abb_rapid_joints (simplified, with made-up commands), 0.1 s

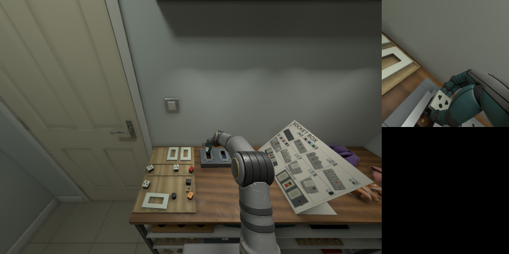R joints 1 37 2 83 15 23 -9, 635 42 83, 0 14 -99, 100 0 0, 29, tips 13 18 104, 20 60 105, 6 60 105. Torso joints 536. Base. Camera 28 158 677, 82 0 -57, 0 -100 0
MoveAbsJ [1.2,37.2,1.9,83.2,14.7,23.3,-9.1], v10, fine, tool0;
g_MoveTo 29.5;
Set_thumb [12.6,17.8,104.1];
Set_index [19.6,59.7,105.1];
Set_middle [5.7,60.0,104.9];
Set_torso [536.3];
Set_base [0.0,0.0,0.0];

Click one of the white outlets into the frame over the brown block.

MoveAbsJ [0.5,38.4,1.2,83.1,14.1,22.6,-8.6], v50, fine, tool0;
g_MoveTo 15.0;
Set_thumb [13.6,30.8,100.7];
Set_index [18.8,51.9,103.5];
Set_middle [5.4,54.1,103.1];
Set_base [0.0,-0.2,0.0];
